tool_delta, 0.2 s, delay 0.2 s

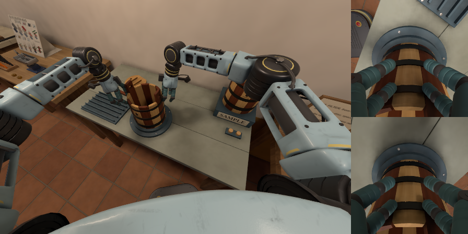R -44 437 437, -20 98 -2, 11 0 -99, 36, tips 18 -26 131, 19 26 131, -19 26 131, -19 -26 131. L -267 437 414, 20 98 2, -11 0 99, 35, tips 19 26 131, 19 -26 131, -19 -26 131, -19 26 131. Base. Head -9 55. Camera 634, 0 82 57, 100 0 0

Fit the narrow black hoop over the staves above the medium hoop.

R509501500500500500501t500500500i500500500m500500501r500500499 L509500499500500500499t500500500i500500500m500501500r500499500 B500500500
